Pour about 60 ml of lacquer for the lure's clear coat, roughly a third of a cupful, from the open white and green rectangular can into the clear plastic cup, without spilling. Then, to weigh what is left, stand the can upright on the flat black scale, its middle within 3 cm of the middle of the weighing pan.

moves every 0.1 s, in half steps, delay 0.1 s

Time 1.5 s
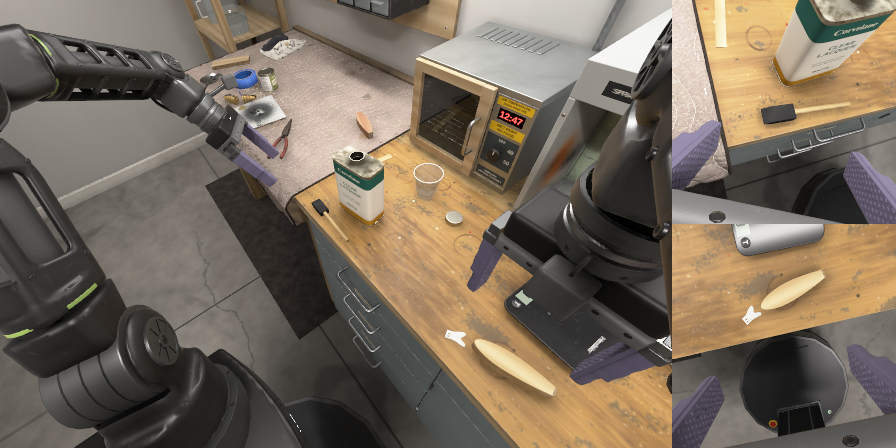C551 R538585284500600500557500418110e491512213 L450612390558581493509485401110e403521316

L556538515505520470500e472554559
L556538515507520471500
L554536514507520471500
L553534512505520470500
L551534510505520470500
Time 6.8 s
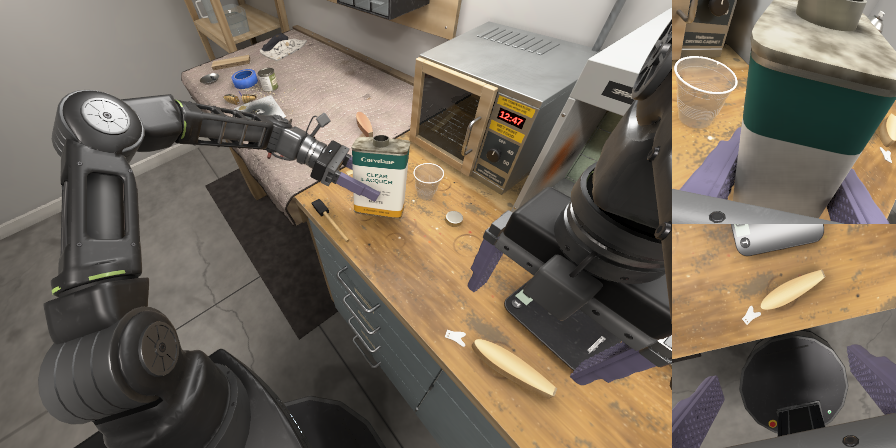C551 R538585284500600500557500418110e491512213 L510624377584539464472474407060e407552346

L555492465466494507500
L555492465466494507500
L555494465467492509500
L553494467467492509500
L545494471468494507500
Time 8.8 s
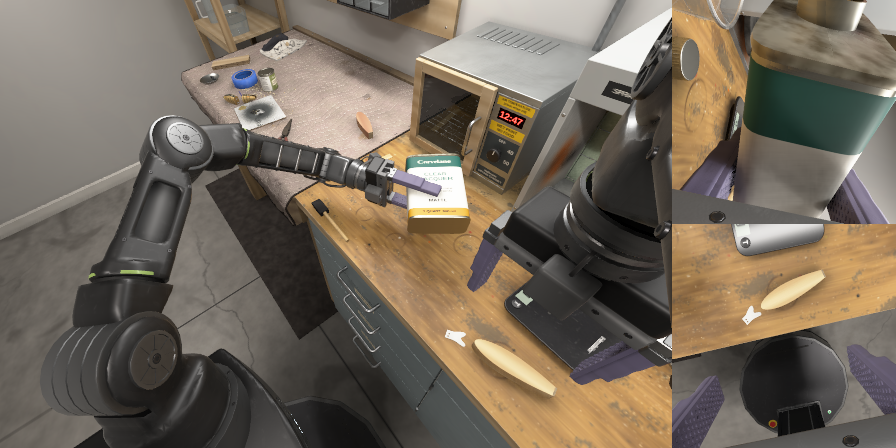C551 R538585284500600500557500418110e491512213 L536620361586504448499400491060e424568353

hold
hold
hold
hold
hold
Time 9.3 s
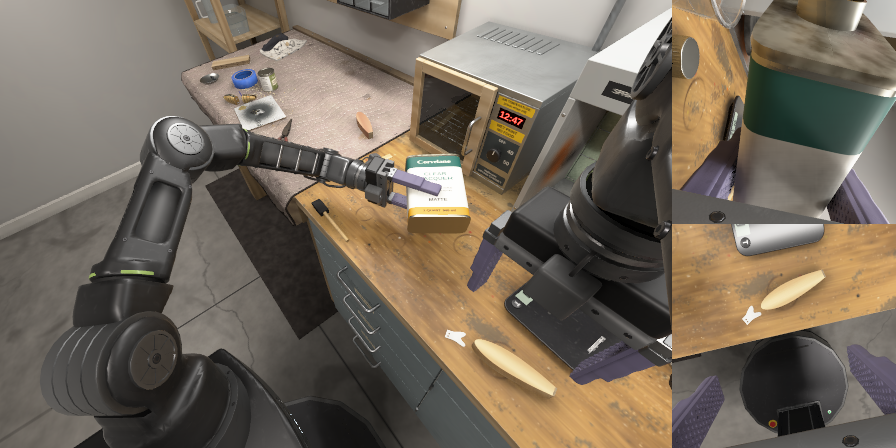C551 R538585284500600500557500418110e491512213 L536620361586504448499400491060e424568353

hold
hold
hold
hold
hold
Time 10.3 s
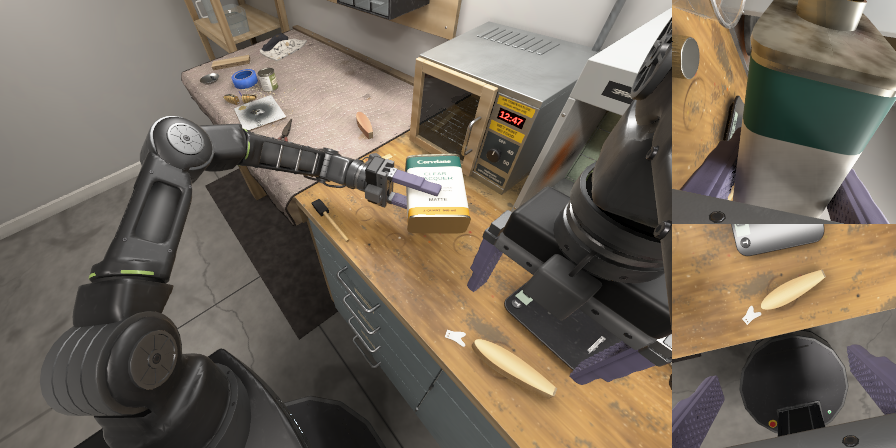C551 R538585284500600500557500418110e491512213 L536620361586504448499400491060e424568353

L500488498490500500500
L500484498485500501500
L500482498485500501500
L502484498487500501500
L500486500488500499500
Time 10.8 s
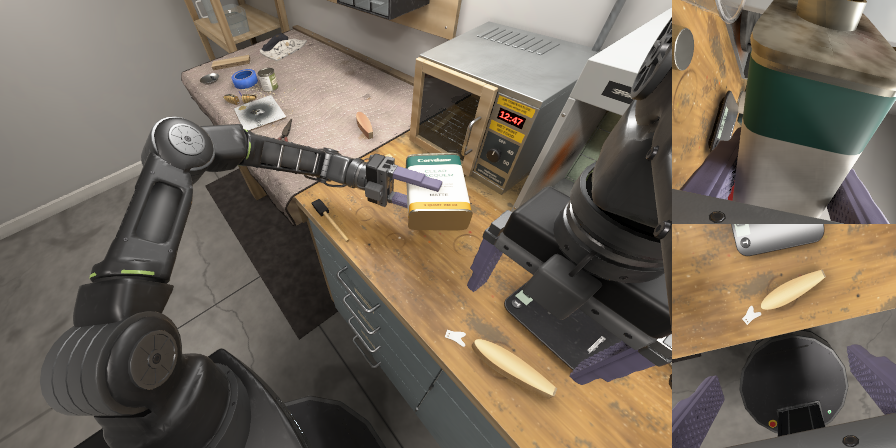C551 R538585284500600500557500418110e491512213 L537618361586500448500400501060e424569353

L500486500488500499500
L500486498490500500500
L500488498492500500500
L498490500494500501500
L498492500496500501500
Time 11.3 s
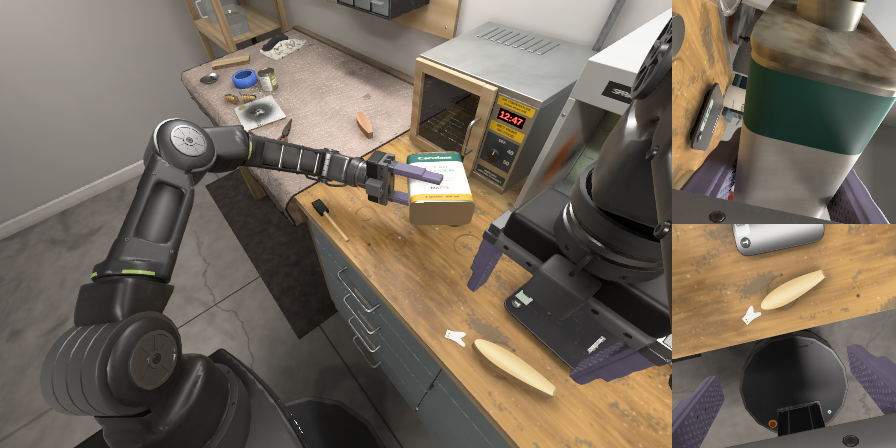C551 R538585284500600500557500418110e491512213 L537615362586495449501401512060e424570353

hold
hold
hold
hold
hold
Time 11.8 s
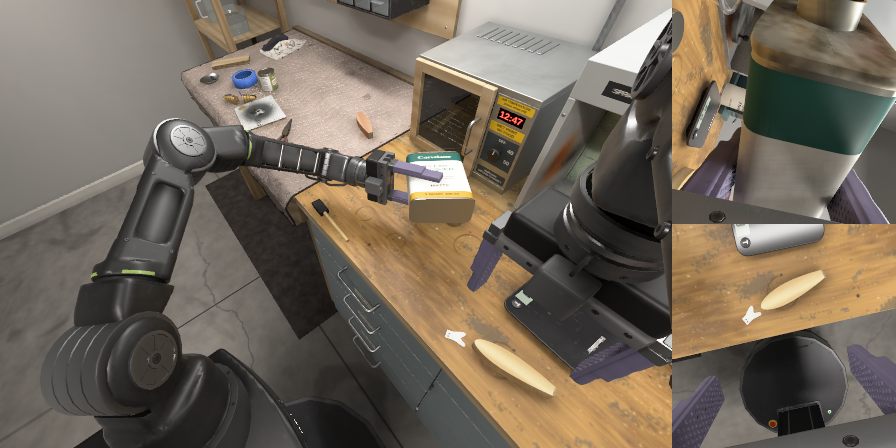C551 R538585284500600500557500418110e491512213 L537614362586494449502401514060e424570353

hold
hold
hold
hold
hold
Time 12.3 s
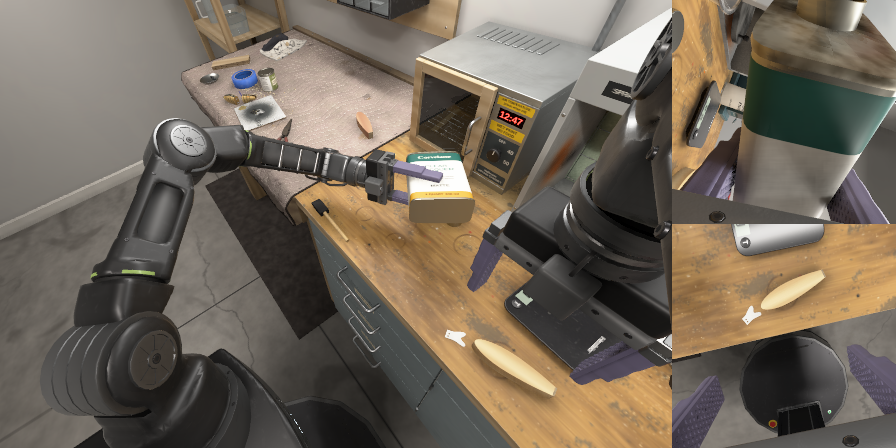C551 R538585284500600500557500418110e491512213 L537614362586494449502401514060e424570353

hold
hold
hold
hold
hold
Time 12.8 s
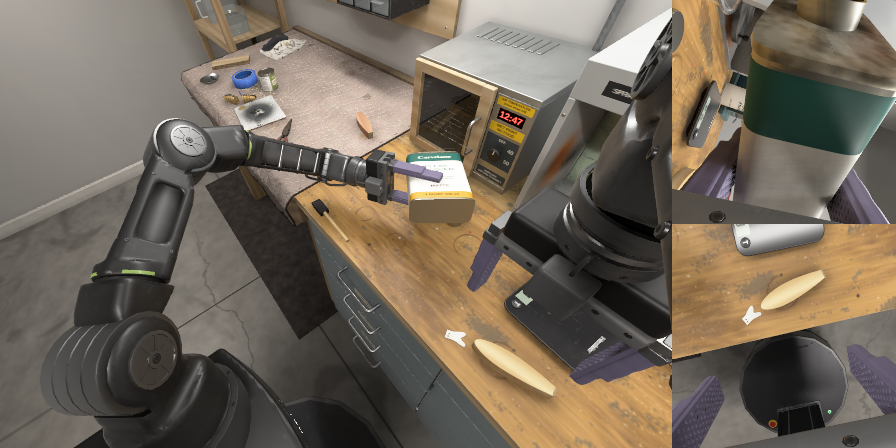C551 R538585284500600500557500418110e491512213 L537614362586494449502401514060e424570353

hold
hold
hold
hold
hold
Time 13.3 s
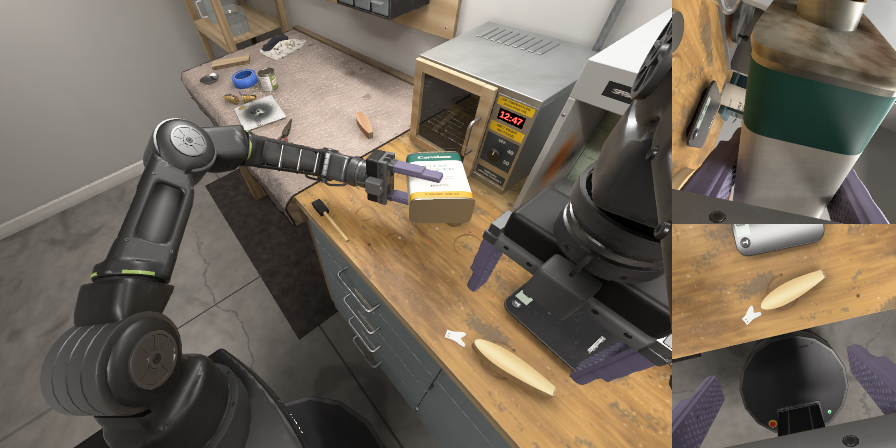C551 R538585284500600500557500418110e491512213 L537614362586494449502401514060e424570353

hold
hold
hold
hold
hold
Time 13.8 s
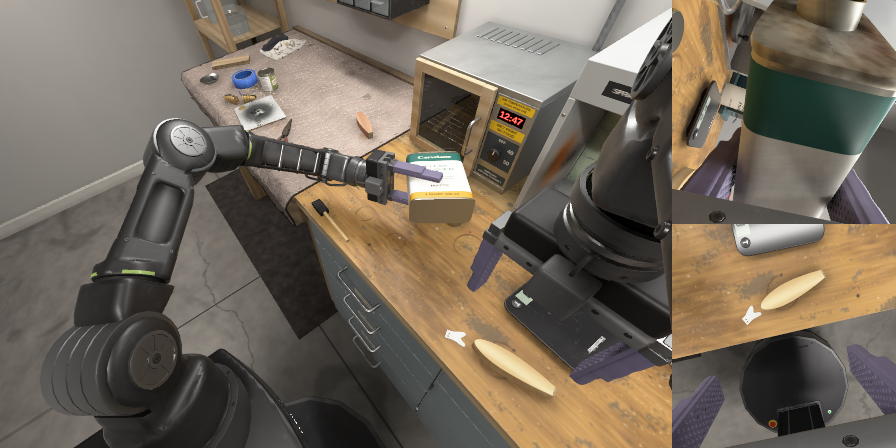C551 R538585284500600500557500418110e491512213 L537614362586494449502401514060e424570353

hold
hold
hold
hold
hold
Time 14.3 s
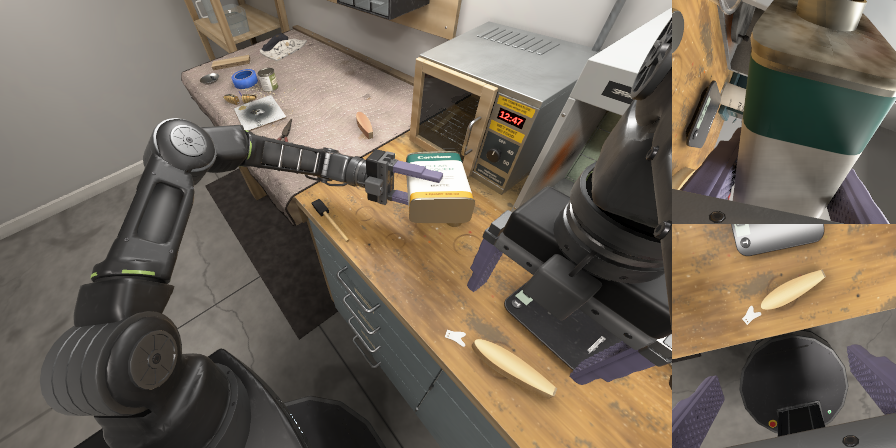C551 R538585284500600500557500418110e491512213 L537614362586494449502401514060e424570353

hold
hold
hold
L501498496502500498500
L499502496509500498500
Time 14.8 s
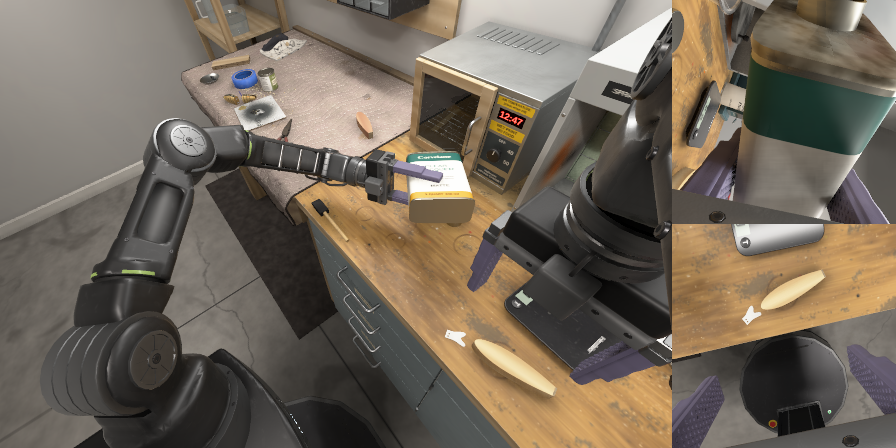C551 R538585284500600500557500418110e491512213 L537614362586494449502401514060e424570353

L499508494515500497500
L499516494525500497500
L499522494531500497500
L499518494535500498500
L499514496535500498500
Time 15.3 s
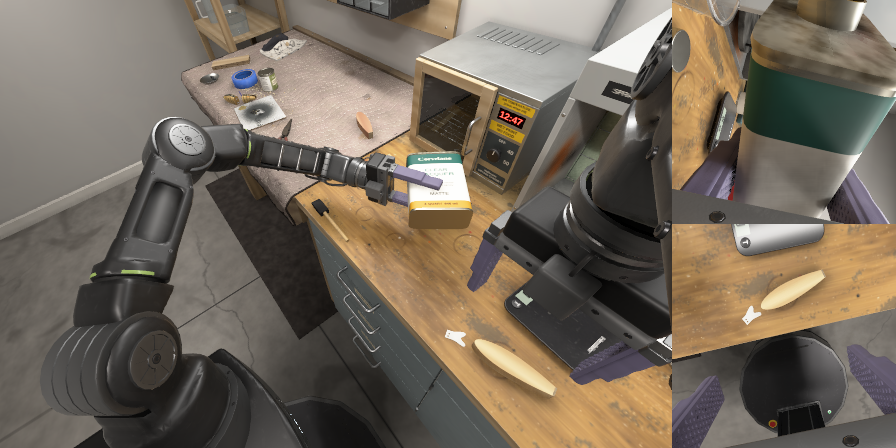C551 R538585284500600500557500418110e491512213 L537618361586501448499400496060e424569353

L500506500536500496500
L499498504536500496500
L499496506536500496500
L503494505536500496500
L510496492534502495500
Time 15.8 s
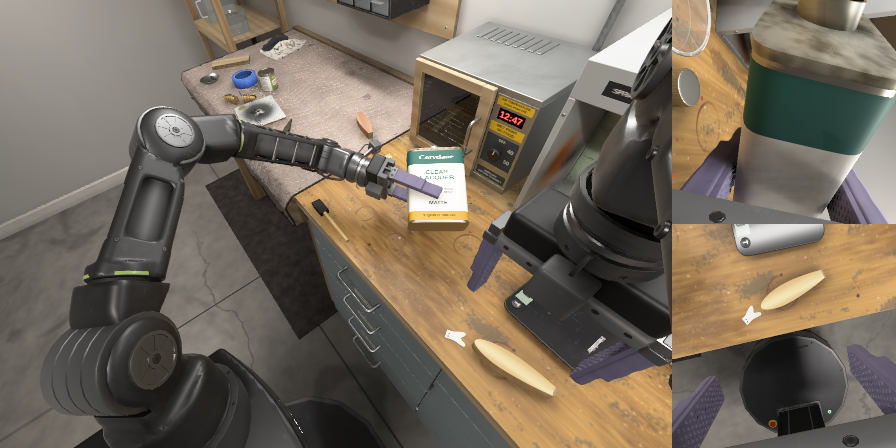C551 R538585284500600500557500418110e491512213 L537620363586517452496409460060e422562351

L517496479534506495500
L529496463532510493500
L538496451530514493500
L543498444530516493500
L544498440530516493500
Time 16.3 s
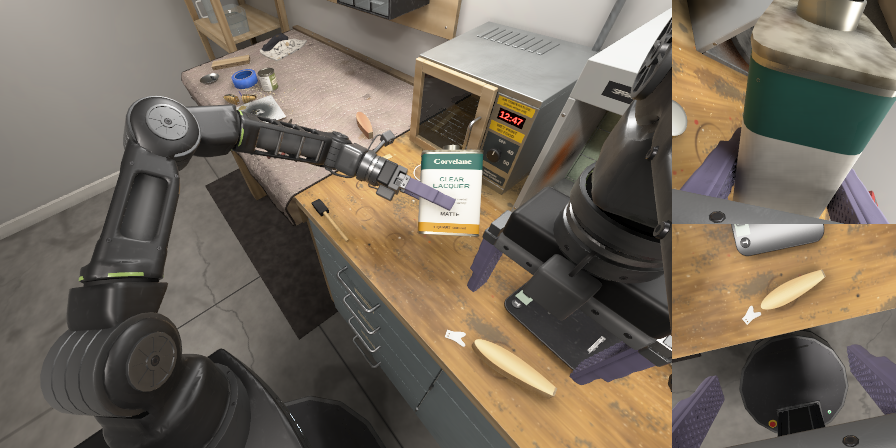C551 R538585284500600500557500418110e491512213 L543620356584526452487424436060e425558350

L544498440530514493500
L544498442531514491500
L544496440531516491500
L545496438531516491500
L546498434531514491500
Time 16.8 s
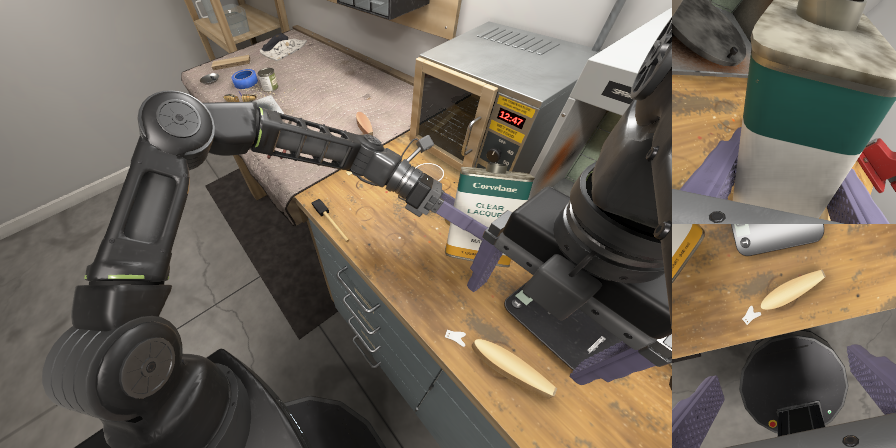C551 R538585284500600500557500418110e491512213 L557620338578535448469450419060e435556348

L548498433529514488500
L549496429528514486500
L549498429528514486500
L549498427528514486500
L549498427528514486500
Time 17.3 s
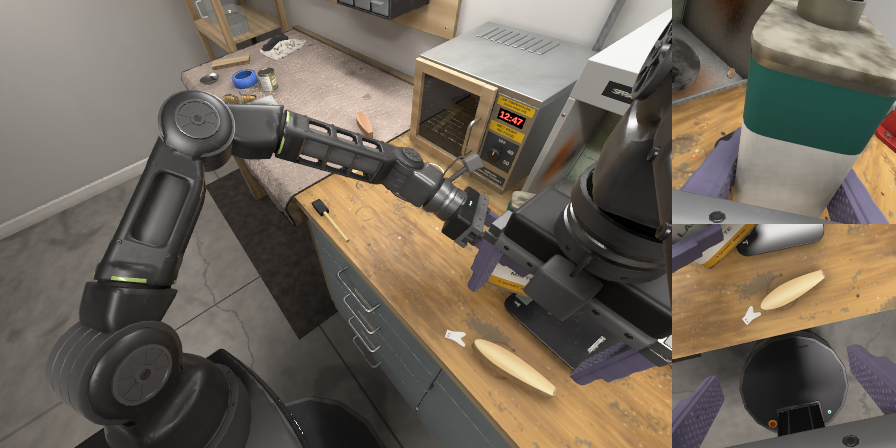C551 R538585284500600500557500418110e491512213 L570621322576540448455476414060e442556346

L548502431526512485500
L545508436521510488500
L539522447512506492500
L534530460505502497500
L520526476502500498500
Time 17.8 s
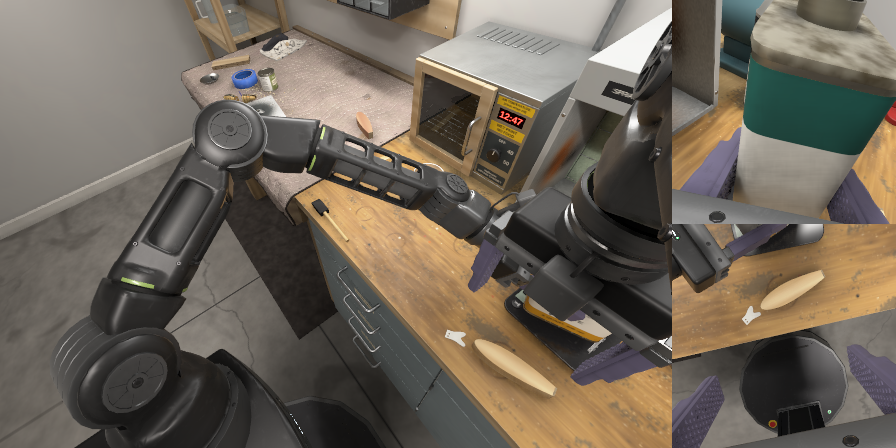C551 R538585283500600500557500418110e491512213 L583624304575542449444499417060e454560342

L508518490
L501514496
L498512498
L498506500
hold
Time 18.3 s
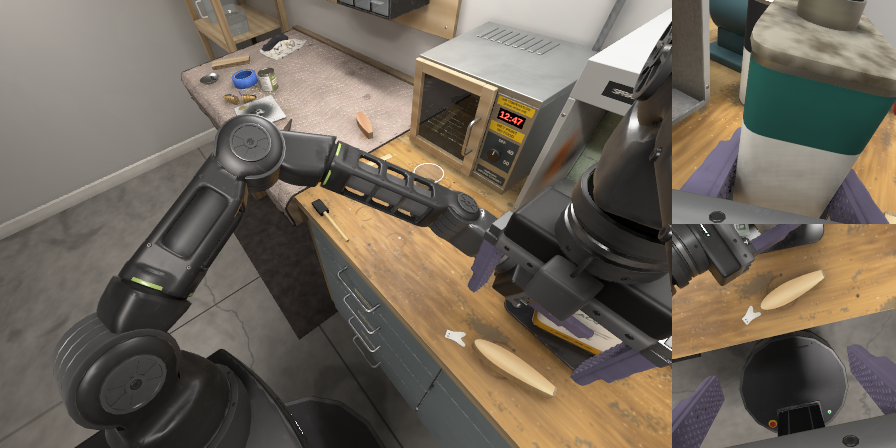C551 R538585284500600500557500418110e491512213 L586630301575542449444500417060e458565342

hold
L498498498500500500500
hold
hold
hold
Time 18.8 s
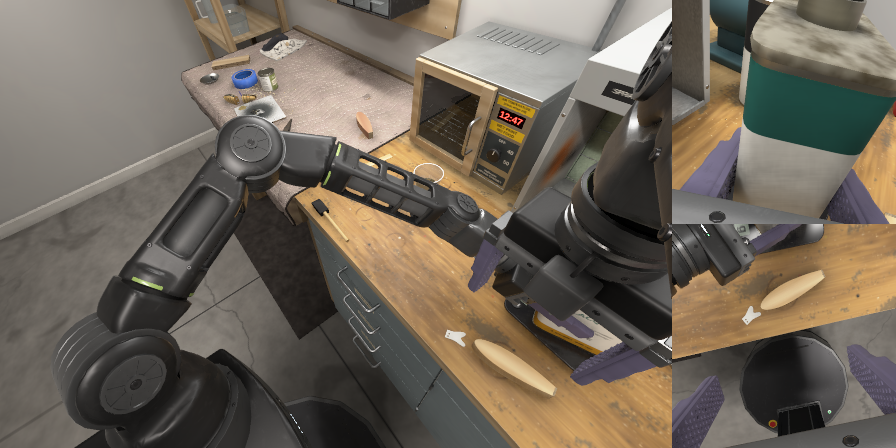C551 R538585284500600500557500418110e491512213 L586630301575542449444500417060e458565342

Re492500506
hold
hold
hold
L498498498500500500520
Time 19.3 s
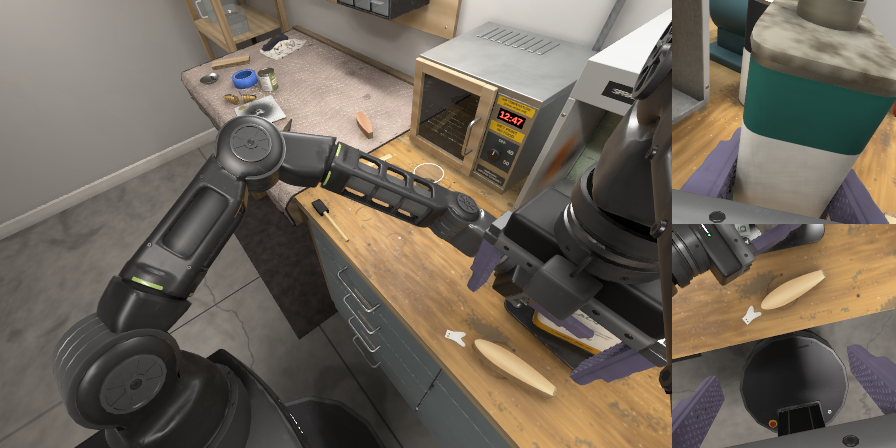C551 R538585284500600500557500418110e490512214 L586630301575542449444500417060e458565342

hold
hold
hold
hold
hold
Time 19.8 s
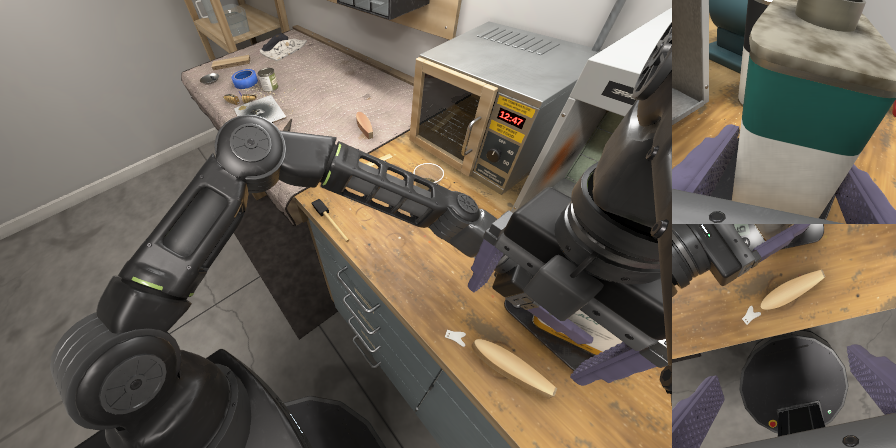C551 R538585284500600500557500418110e490512214 L586629300575542449444500417080e458565342

L496496501500500500510
L486490509
L472480516500500500514
L460468524
L452456530500500500511
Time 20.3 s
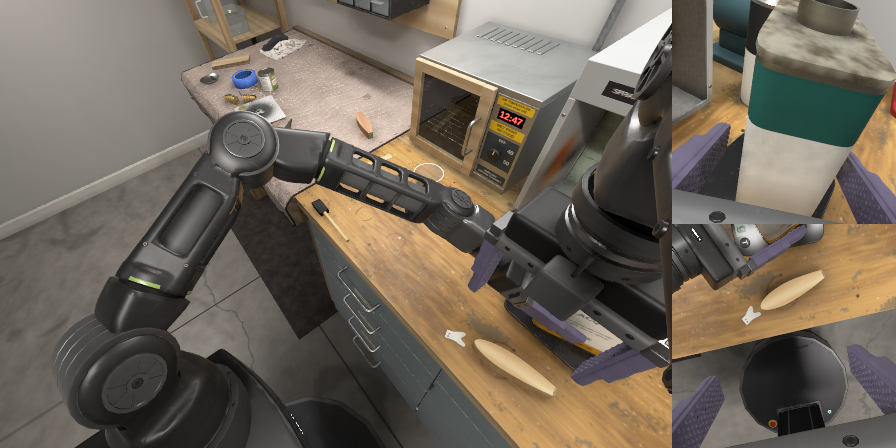C551 R538585284500600500557500418110e490512214 L583627303575542449444500417099e455563343

L443448534
L436446539
L433448542
L438454539
L453464528
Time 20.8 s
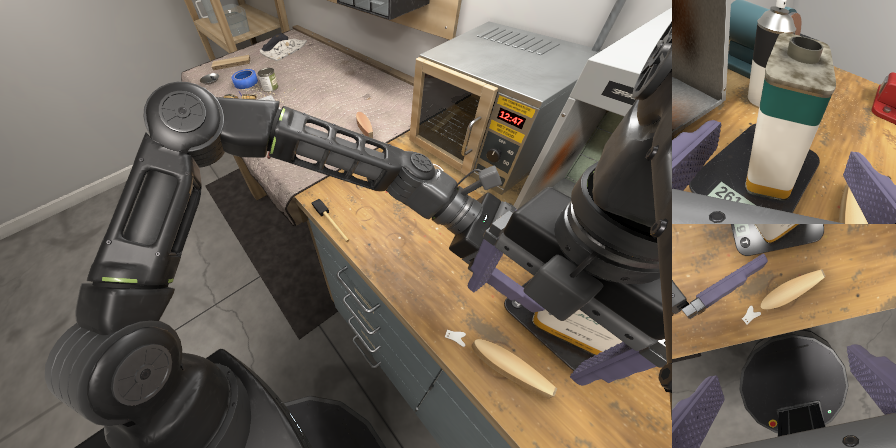C551 R538585284500600500557500418110e490512214 L567614313576542450445500417110e438552345

L469476518
L484488507
hold
hold
hold
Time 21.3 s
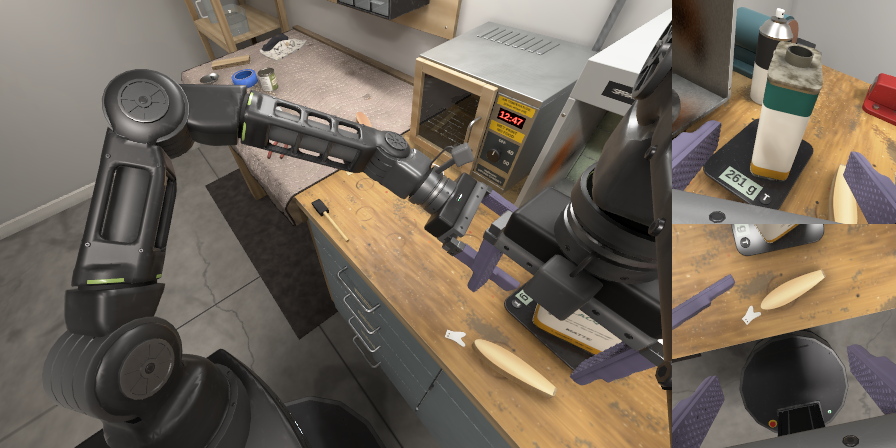C551 R538585284500600500557500418110e490512214 L560609318575542449444500417110e431547344

hold
hold
hold
hold
hold
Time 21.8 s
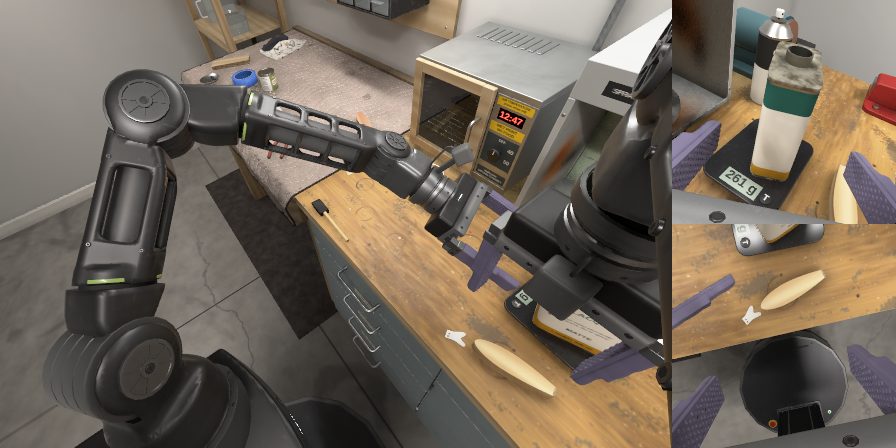C551 R538585284500600500557500418110e490512214 L560609318575542449444500417110e431547344

hold
hold
hold
hold
hold
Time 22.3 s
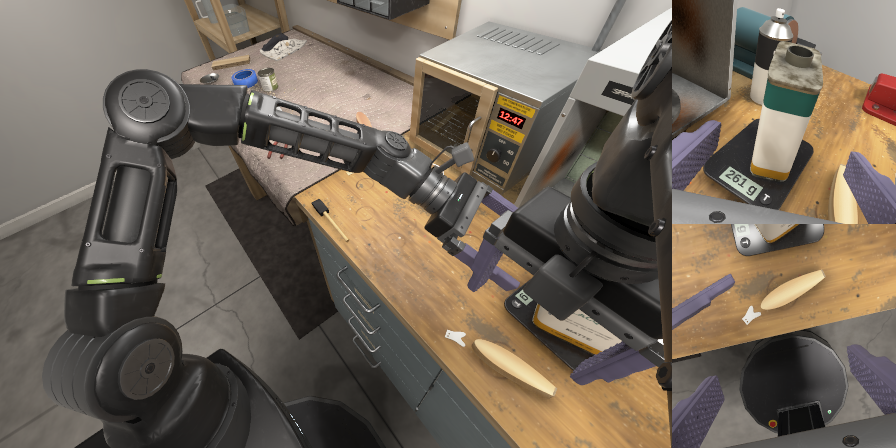C551 R538585284500600500557500418110e490512214 L560609318575542449444500417110e431547344

hold
hold
hold
hold
hold
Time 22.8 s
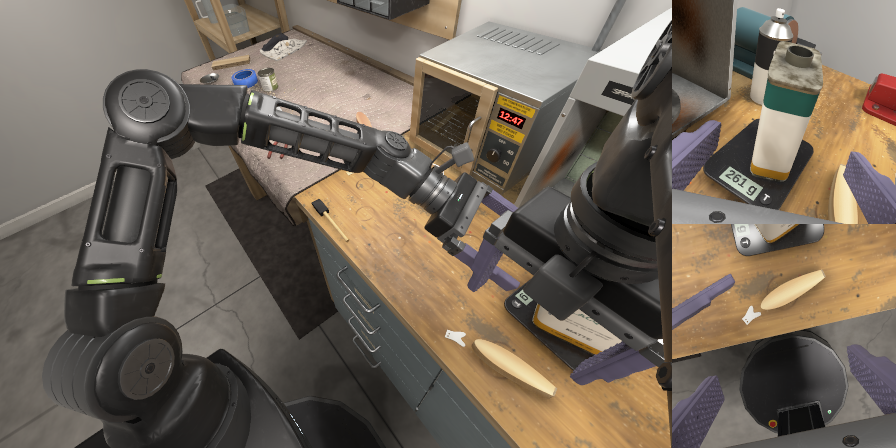C551 R538585284500600500557500418110e490512214 L560609318575542449444500417110e431547344

done
